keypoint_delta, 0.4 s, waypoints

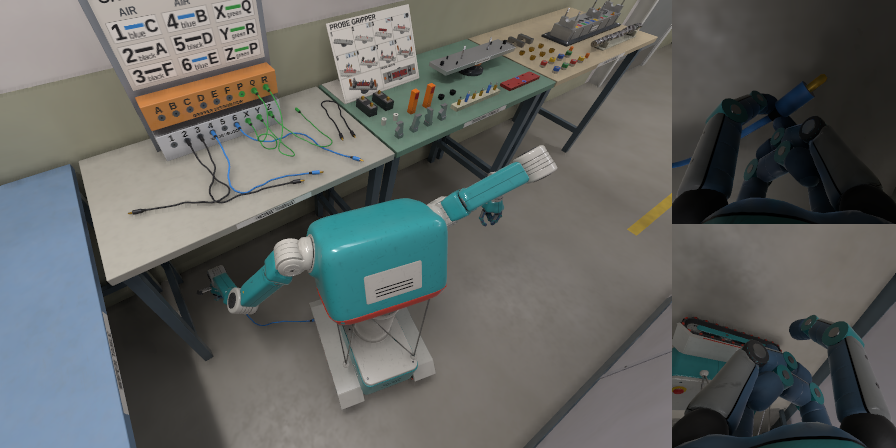R 682 1090 882, 10 96 -27, 13 -28 -95, 0, tips 0 18 95, 15 0 123, 0 -16 67, -15 0 123. L -548 1461 721, -21 98 5, -95 -21 22, 0, tips 0 -18 95, 16 0 124, 0 16 67, 2 0 115. Base. Camera 1597, 1 78 62, 100 -1 0

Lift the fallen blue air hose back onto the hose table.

R500500500500500500500500500t500505488i500500500m500500509r500500500 L489496502502500500502500500t500494490i487500494m500501509r505500497 B499500500
